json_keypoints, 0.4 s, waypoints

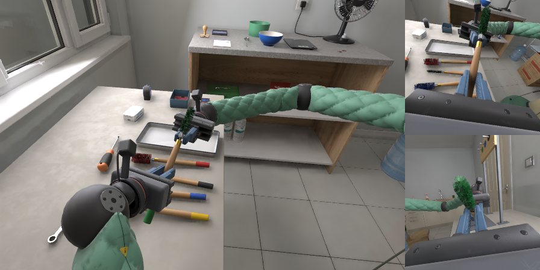R 806 -121 239, 9 97 25, 99 -11 10, 11. L 821 -37 198, -16 -89 -42, -98 18 0, 16. Camera 680 308 577, 14 -79 -59, -98 -20 4
{"right": {"points": [795.3, -237.1, 209.3, 790.5, -119.5, 237.1, 820.9, -123.0, 240.3]}, "left": {"points": [840.4, 70.3, 249.1, 803.1, -33.5, 198.4, 838.8, -40.0, 198.4]}}

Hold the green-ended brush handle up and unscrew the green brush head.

{"right": {"points": [872.4, -223.3, 248.4, 807.8, -122.3, 236.9, 820.3, -114.8, 250.6]}, "left": {"points": [841.3, 71.0, 249.4, 811.2, -34.2, 199.1, 830.8, -37.9, 199.1]}}
